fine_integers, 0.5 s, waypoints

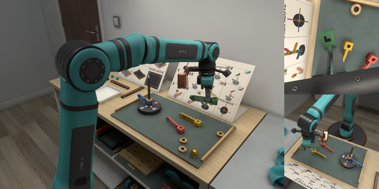R 752 24 144, 8 -12 -99, -81 -58 0, 7. Camera 39 -519 624, 47 75 -47, 83 -55 -3
75198,2394,14408,27304,-14015,1902,700

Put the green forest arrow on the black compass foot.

69836,10561,25807,29729,-8512,2080,0
